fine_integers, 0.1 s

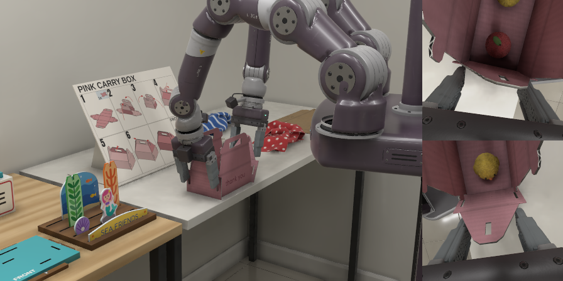R 374 -236 73, 7 21 -97, 96 -28 1, 66. L 440 -21 52, -8 -27 -96, -97 26 1, 80. Base. Camera -19 1342 561, 29 -92 -27, -95 -30 0
37448,-23588,7299,-23981,-17986,-2799,6597,43984,-2070,5165,17686,-22932,2407,7984,0,0,0

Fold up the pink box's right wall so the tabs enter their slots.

37746,-22601,7396,-23781,-17831,-3282,6208,43917,-2023,4668,17674,-23065,2449,8009,0,-6,-1
